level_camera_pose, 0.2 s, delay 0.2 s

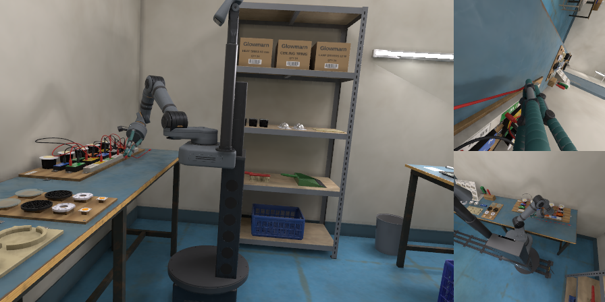R -489 297 1579, -5 58 -82, 84 -41 -34, 10. Base. Camera 1124, 1 16 99, 100 -6 0
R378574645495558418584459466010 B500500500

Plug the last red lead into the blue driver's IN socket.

R388570637501561420587460470000
